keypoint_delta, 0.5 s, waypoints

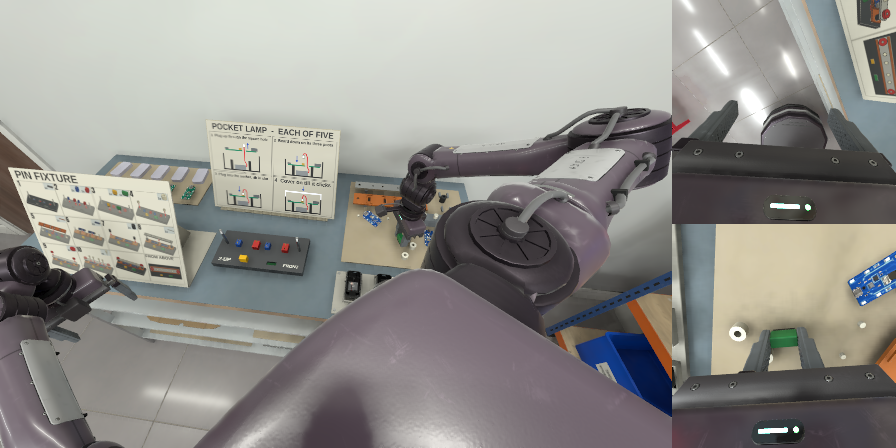R 202 651 454, 0 100 0, -24 0 97, 31. L -516 574 193, 0 100 0, 65 0 76, 110. Base. Head -49 52. Camera 680, 0 79 62, 100 0 0

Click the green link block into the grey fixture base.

R496488498493500530507500470 L500500500 B501500500
